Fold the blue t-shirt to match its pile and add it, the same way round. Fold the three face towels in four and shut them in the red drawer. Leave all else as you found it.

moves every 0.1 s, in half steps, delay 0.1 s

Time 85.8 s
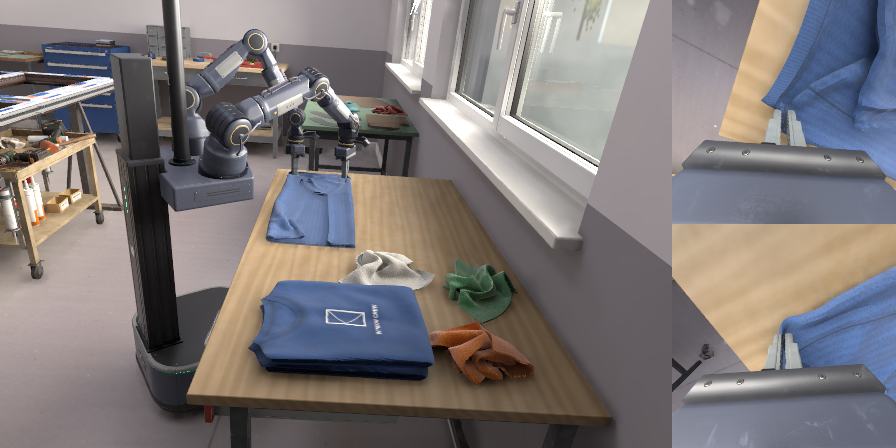C525 R518659708502600495461496408004e482559654 L466659709499600495536495407008e424535717

hold
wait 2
R499490496504500501500 L496492497504502501500
R499476496508498501500 L496476497508502501500
R499458494514496502495 L497458493514504499500
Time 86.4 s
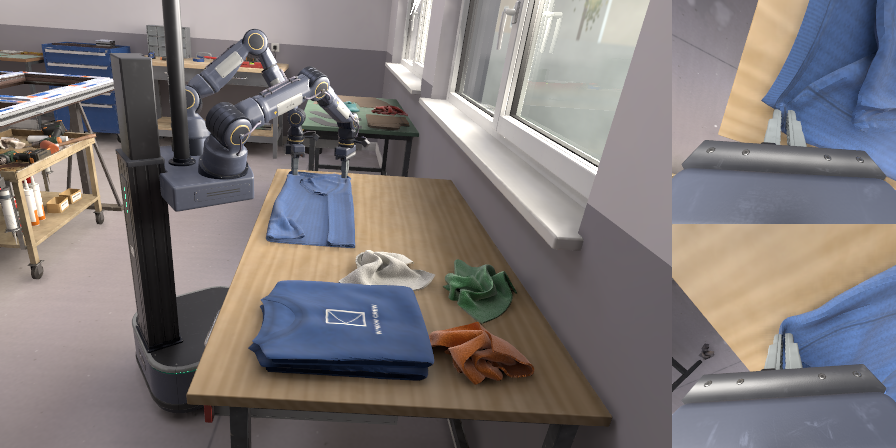C525 R518658708502600496461496408004e482558653 L466658709499600496536496407008e423534716

R497446493516496501500 L497446491517504497500
R500442488516494501500 L496442489516504499500
R500442486518494501500 L497444485518506501500
R500446480518494501500 L498448479518506501500
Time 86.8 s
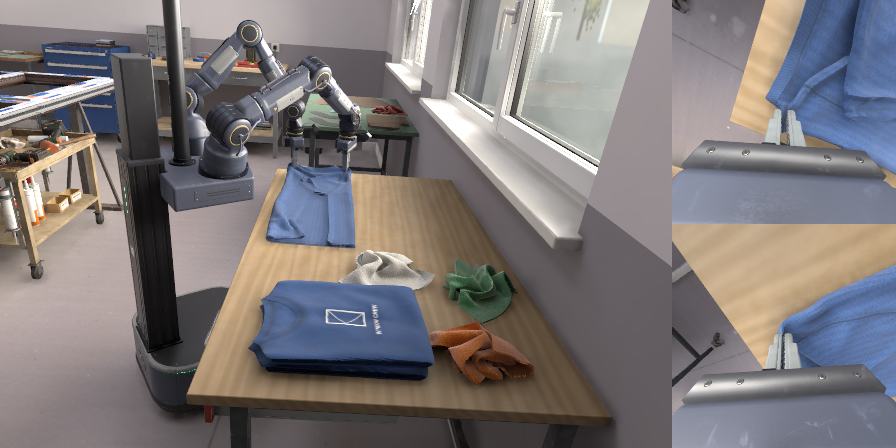C525 R518648707501600507465506407003e483548645 L465648707500600507533506406007e419526707

R499448471516494499500 L499448473516506501500
R498450465516494499500 L498452465516508501500
R498456463516494499500 L496458463518508501500
R499466461516494499500 L497466461518506501500
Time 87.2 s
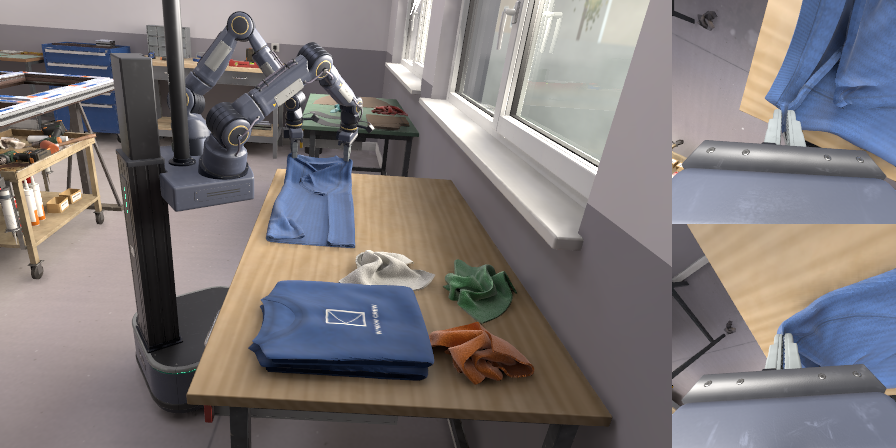C525 R518637701501598520469519407003e484538632 L465637702501598519528518406007e414519696

R500472457514496499500 L498472457516504503500
R501474451514496499500 L497476451514502502500
R499478451514496499500 L497480449514502500500
R500486455512496500500 L498486457512502500500
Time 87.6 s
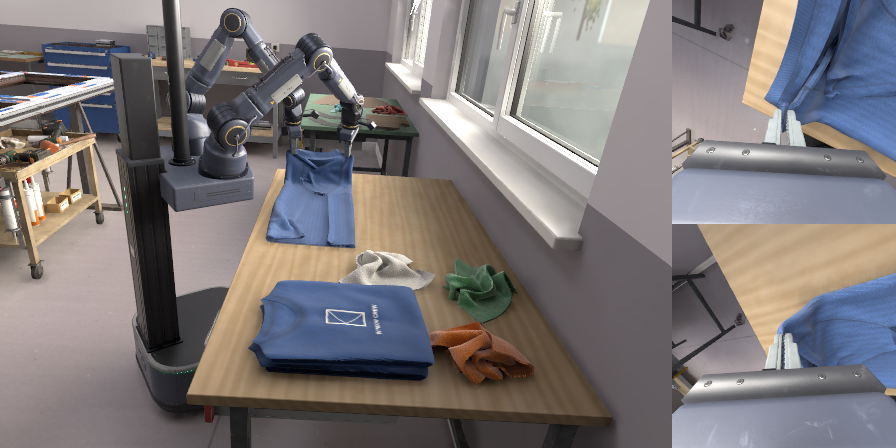C525 R519630692501595531473530408003e483531618 L465631692500595531524530408007e412517685

R497492469508498499500 L497492469508502501500
R497496483 L497496483504502501500
R497498495502500500500
hold
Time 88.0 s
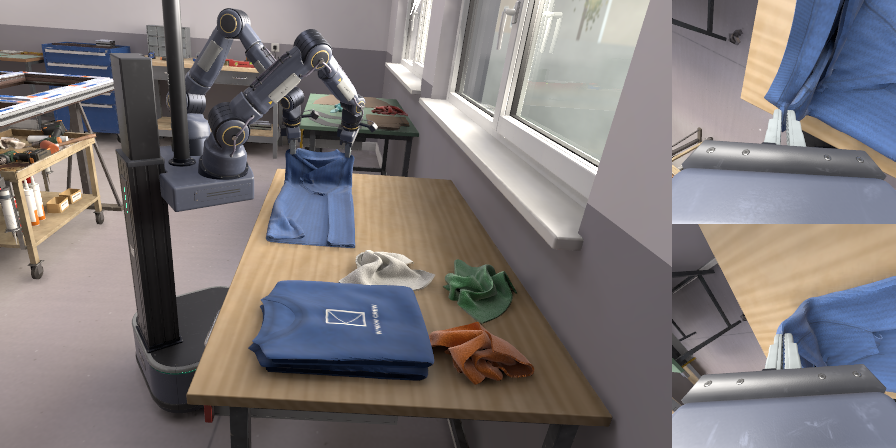C525 R519628684501593537475536410003e483529608 L465628685501593538523537410007e412517678

L498500502
hold
R498498500
hold
L495500503
hold
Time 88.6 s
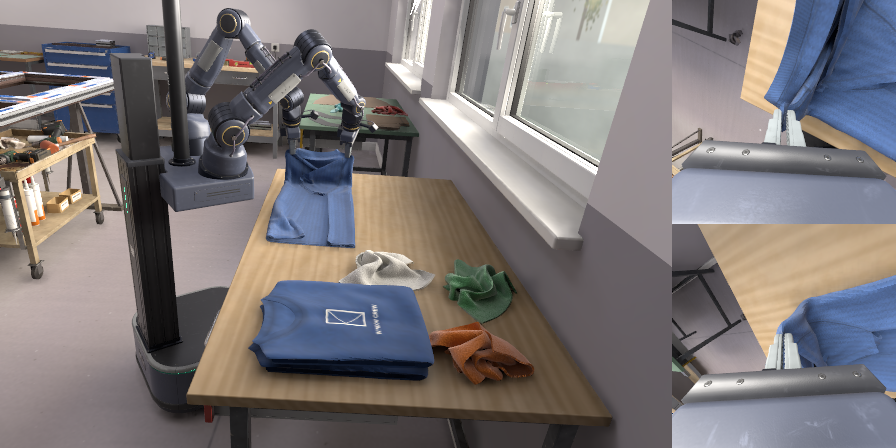C525 R519629684500593537474536410003e483529608 L465629685501593538523536410007e412517678

hold
hold
B499498500
B495493500
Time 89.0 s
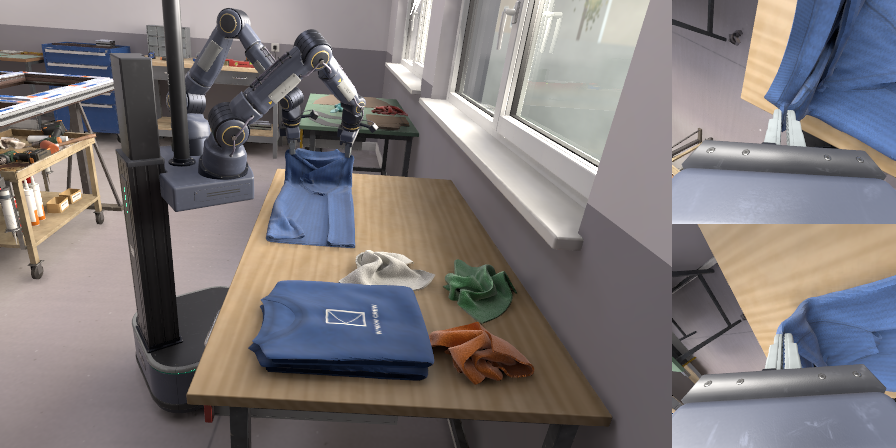C525 R519628684500593537474536410003e483529608 L465629685501593537523536410007e412517678

B490486500
B485479500
B480472500
B476465500
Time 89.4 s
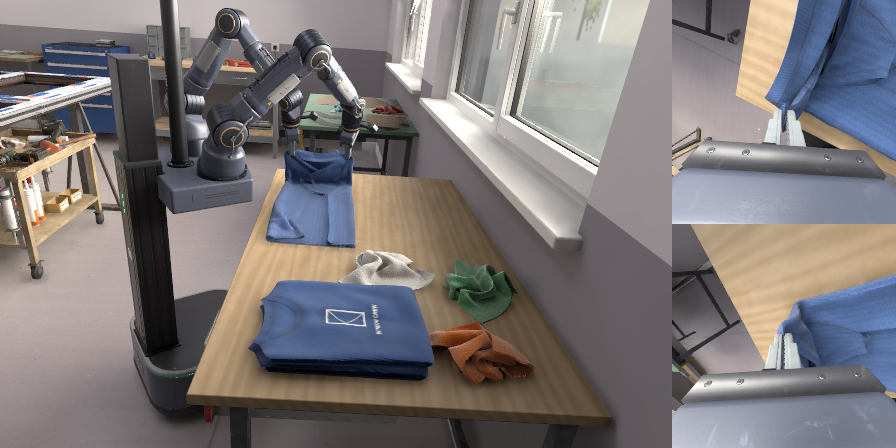C525 R518628678500593537474536410003e482529601 L464629679501593537523536410007e412517671

B471459500
B468454500
B466451500
B463446500
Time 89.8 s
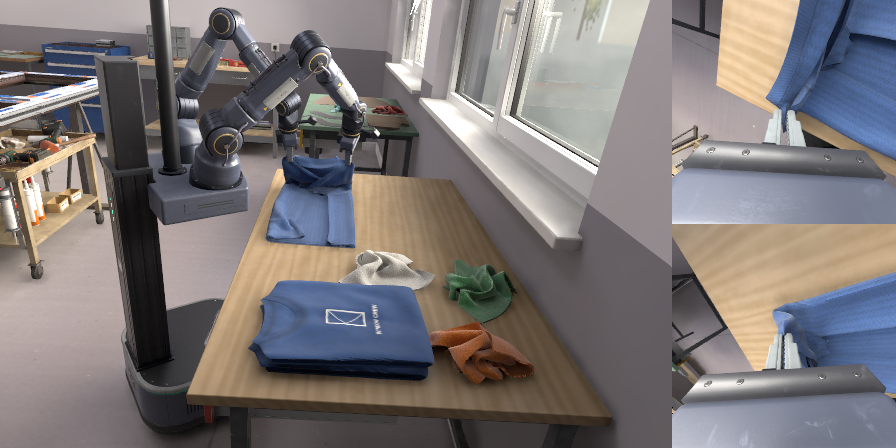C525 R518628656500593537474536410003e482529580 L464629657501593537523536410007e411517650

L498498498 B462445500
B460443500
B460444500
B460443500
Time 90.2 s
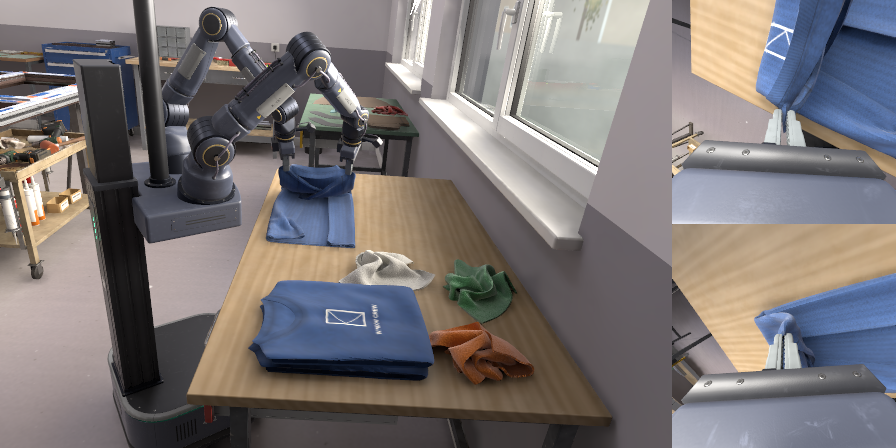C525 R518628627500593537474536410003e482529552 L464629628501593538523536410007e411517621

R498498500500500498500 B463446500
B464448500
R498498500 B466452500
B469456500
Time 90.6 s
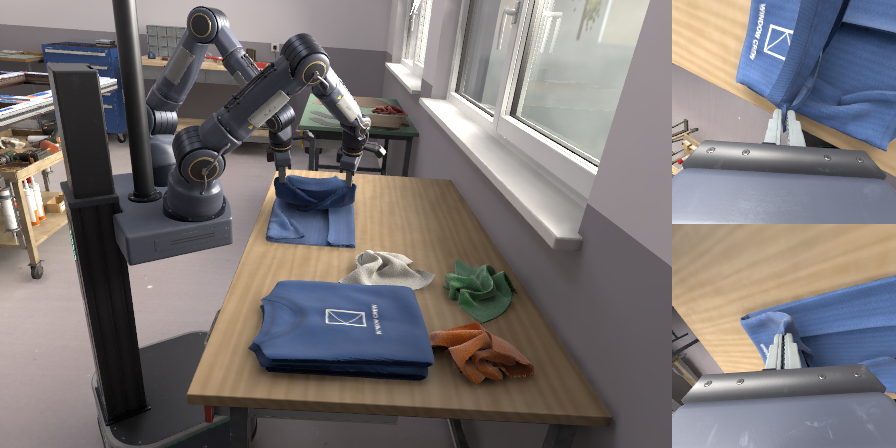C525 R517629599501593538475536410003e481529523 L463629600501593538523536410007e411517592

B473462500
B478468499
B483475499
B487482500
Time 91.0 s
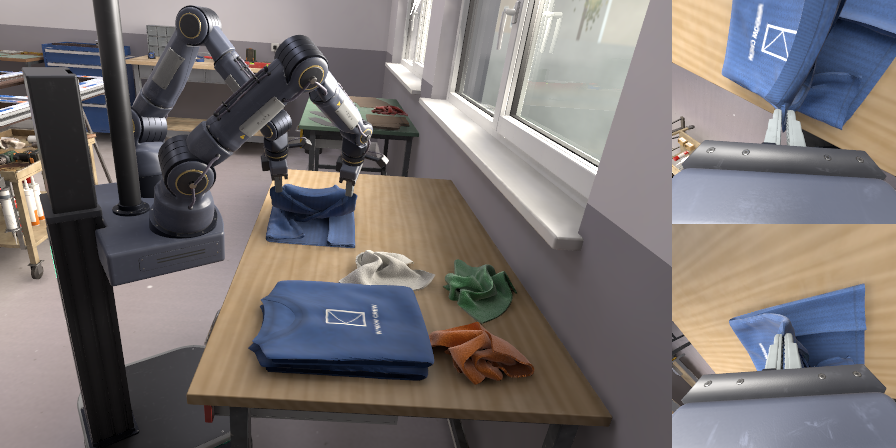C525 R517628576501593538474537411003e481529499 L463629577501593538523537410007e410517568

B492489501
hold
hold
hold
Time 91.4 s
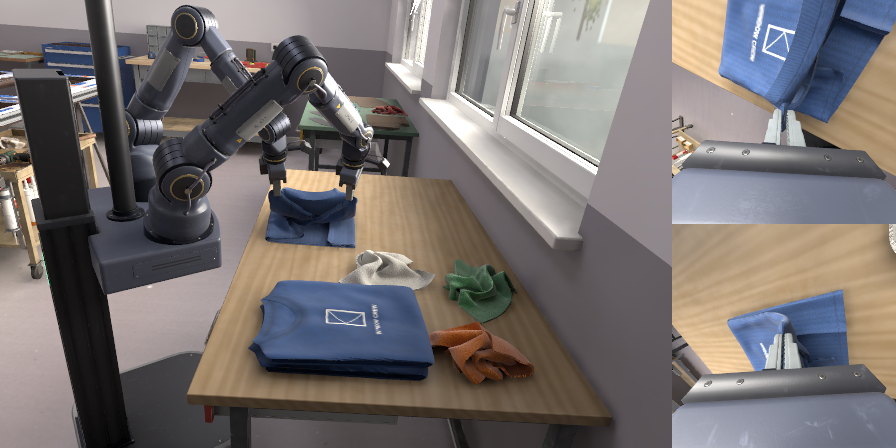C525 R517628571501593538475537410003e481529495 L462629572501593538523536410007e410517565

hold
hold
hold
R498498502
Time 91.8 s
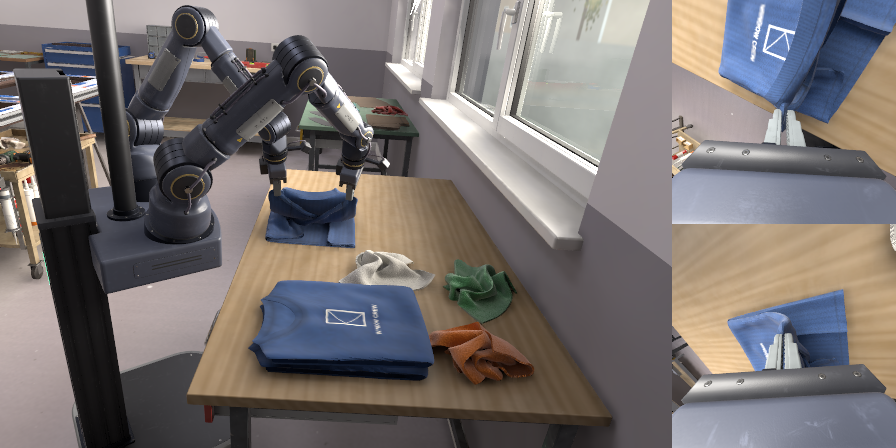C525 R517628571501593537475536410003e481529495 L463629572501593538523536410007e410517565

hold
hold
R497506493502498498500 L497508493504504501500
R497516483507494497500 L499518486506506503500
R499528473511490494500 L498528477509510506500
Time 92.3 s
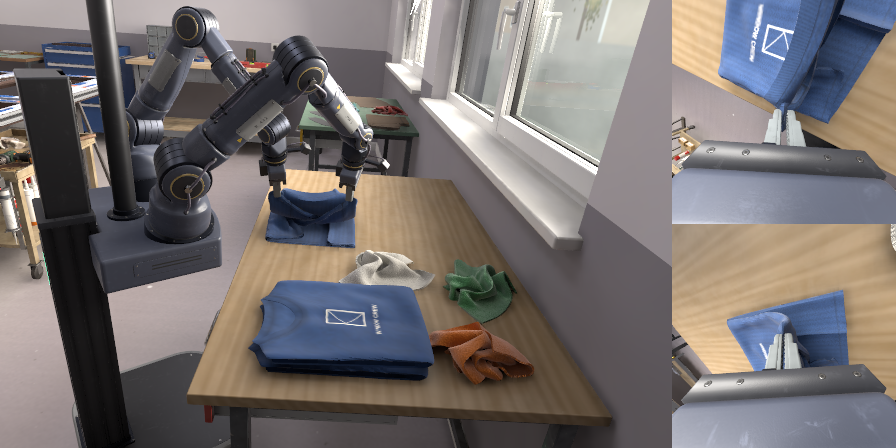C525 R517630570501592538476537410003e481529495 L462630571501592539521538410007e410518564

R499538471514486492500 L499536473513512506500
R499542471514486492500 L499542473515514507500
R499544473514486492500 L498542475515514507500
R500544476516486493500 L498544479513514506500
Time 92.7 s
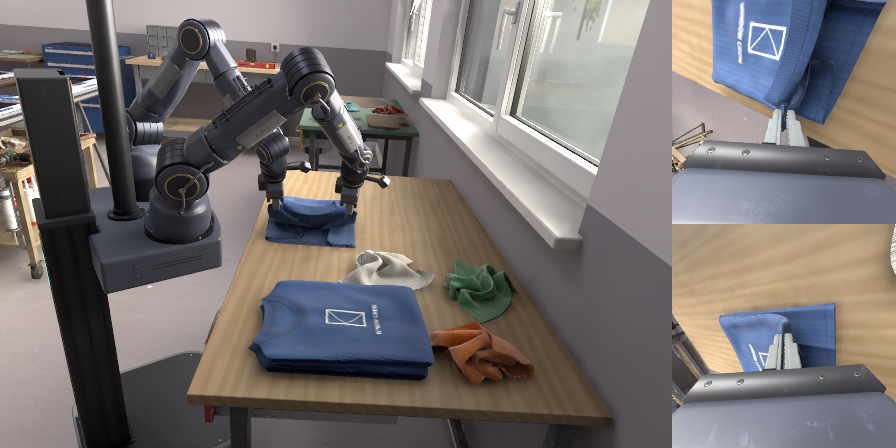C525 R517638564501588547487547413003e485534487 L463638566500588548510548413007e416524554

R500546478516486491500 L497546481513514508500
R501546482516486491500 L499546484515514509500
R500546486514486490500 L497548485515514509500
R500538488512488492500 L496540487513512508500
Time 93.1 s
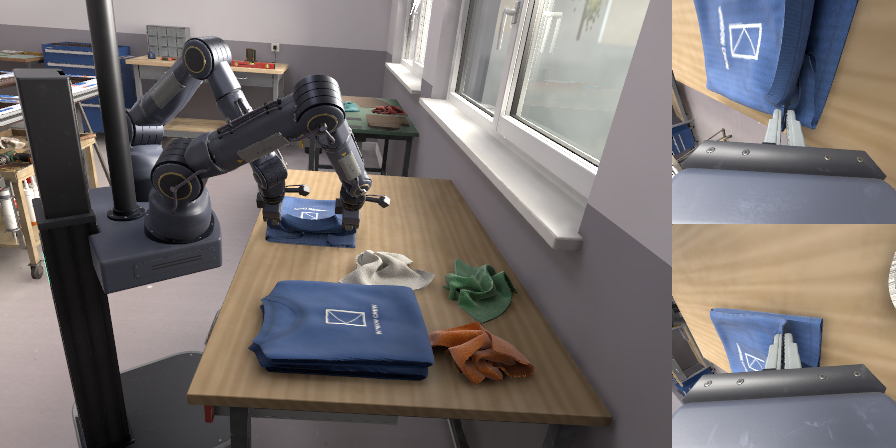C525 R517649560501582557499557418003e491545476 L463649562501582557498557418007e421533544

R499526492509492494500 L497528491509510506500
R498512498 L496514497
R498504500 L498504500
hold
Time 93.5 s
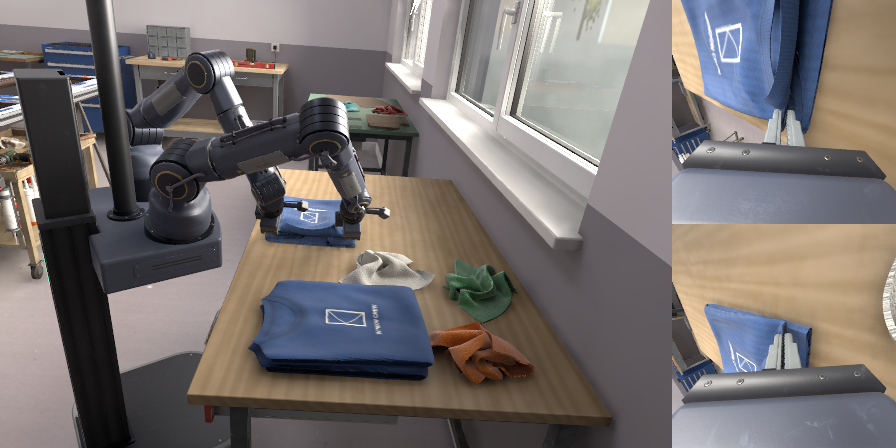C525 R518654558501579562506561421003e494554469 L463654560501579562492562422007e424540538

hold
hold
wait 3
R497498495490500500514 L497498495488500500514
R498498489478498500524 L496498489478500500521
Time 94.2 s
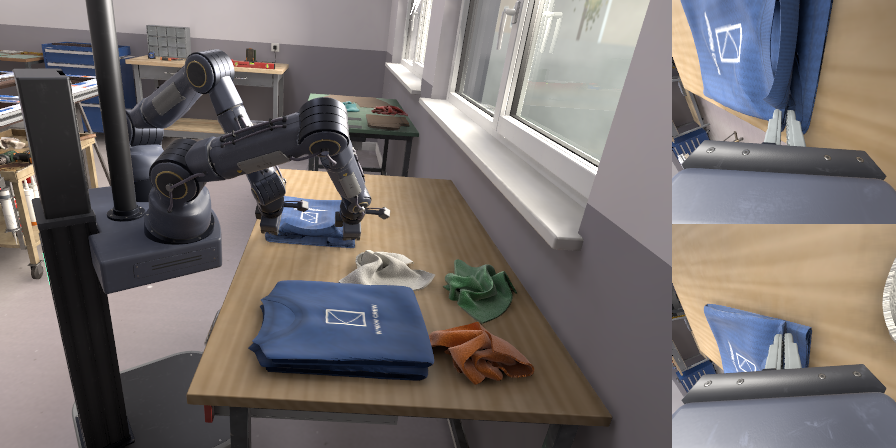C525 R517654558501579561505561421003e494554469 L463654560501580561492560421007e424540538

R497496485472498499500 L497496483474500499500
R496496475472500499530 L496498475474500499521
R495498469474502499500 L495500469474498499500
R496502467473504501535 L496502465472498499505
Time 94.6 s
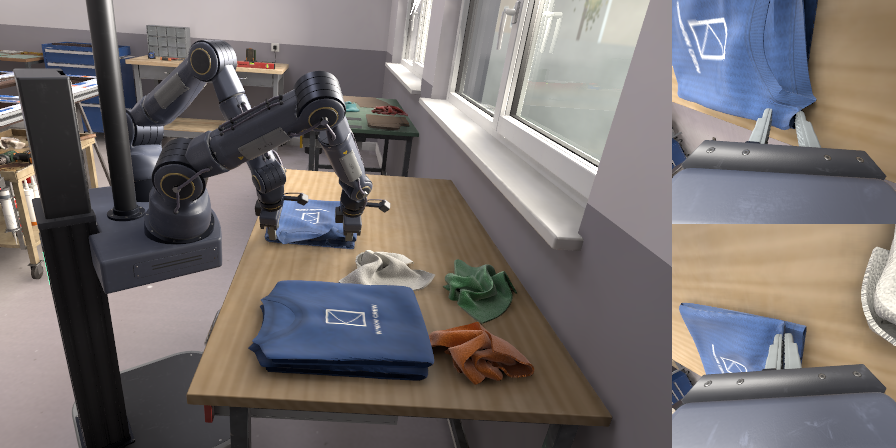C525 R517654554501590544506544410003e491544481 L462654555501590544492544411033e424535547

R496502467471504501500 L498502465472496499500
R495500469471504501529 L496500467474496499506
R496492477473504501500 L496492475474496499500
R497480485473506501505 L497482485474494499504
